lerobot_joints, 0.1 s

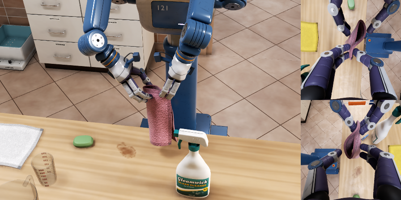R joints 143 -8 88 55 -66 -27, 581 -19 255, -3 67 -74, 100 5 0, 44, tips 0 -31 145, 12 30 147, -12 30 147. L joints 146 -13 80 36 -65 -8, 599 46 271, 1 -38 -93, -100 -1 -1, 2, tips 0 12 146, 12 -9 148, -12 -7 148. Torso joints 778. Camera 1586 227 1113, -73 -17 -66, -19 98 -5
{"right_j1.pos": 143.2, "right_j2.pos": -7.9, "right_j3.pos": 88.0, "right_j4.pos": 54.9, "right_j5.pos": -65.5, "right_j6.pos": -27.5, "right_grip.pos": 35, "right_thumb_x.pos": 0.0, "right_thumb_y.pos": -31.1, "right_thumb_z.pos": 145.3, "right_index_x.pos": 11.5, "right_index_y.pos": 29.8, "right_index_z.pos": 146.5, "right_middle_x.pos": -11.5, "right_middle_y.pos": 29.6, "right_middle_z.pos": 146.6, "left_j1.pos": 146.2, "left_j2.pos": -12.9, "left_j3.pos": 80.4, "left_j4.pos": 36.2, "left_j5.pos": -65.1, "left_j6.pos": -7.9, "left_grip.pos": 2, "left_thumb_x.pos": 0.0, "left_thumb_y.pos": 11.8, "left_thumb_z.pos": 146.2, "left_index_x.pos": 11.5, "left_index_y.pos": -8.5, "left_index_z.pos": 148.2, "left_middle_x.pos": -11.5, "left_middle_y.pos": -6.7, "left_middle_z.pos": 147.5, "t1.pos": 777.5}

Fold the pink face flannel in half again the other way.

{"right_j1.pos": 143.2, "right_j2.pos": -7.9, "right_j3.pos": 88.0, "right_j4.pos": 54.9, "right_j5.pos": -65.5, "right_j6.pos": -27.5, "right_grip.pos": 35, "right_thumb_x.pos": 0.0, "right_thumb_y.pos": -31.2, "right_thumb_z.pos": 145.3, "right_index_x.pos": 11.5, "right_index_y.pos": 30.0, "right_index_z.pos": 146.5, "right_middle_x.pos": -11.5, "right_middle_y.pos": 29.6, "right_middle_z.pos": 146.6, "left_j1.pos": 146.2, "left_j2.pos": -12.9, "left_j3.pos": 80.4, "left_j4.pos": 36.2, "left_j5.pos": -65.1, "left_j6.pos": -7.9, "left_grip.pos": 0, "left_thumb_x.pos": 0.0, "left_thumb_y.pos": 1.9, "left_thumb_z.pos": 142.4, "left_index_x.pos": 11.5, "left_index_y.pos": 0.5, "left_index_z.pos": 144.5, "left_middle_x.pos": -11.5, "left_middle_y.pos": 1.0, "left_middle_z.pos": 144.1, "t1.pos": 777.5}
